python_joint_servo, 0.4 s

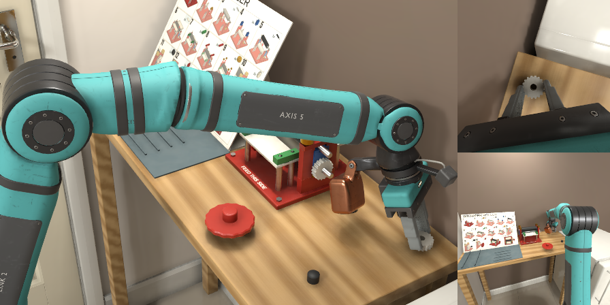R joints 22 16 90 -17 60 -129, 786 -359 20, 15 -33 -93, -92 -40 0, 38. Base. Camera -31 -902 837, 49 66 -57, 81 -59 0
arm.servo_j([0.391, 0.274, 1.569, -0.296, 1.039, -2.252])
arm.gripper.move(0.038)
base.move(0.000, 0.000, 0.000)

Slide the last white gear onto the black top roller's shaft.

arm.servo_j([0.436, 0.290, 1.447, 0.010, 1.409, -2.289])
arm.gripper.move(0.027)
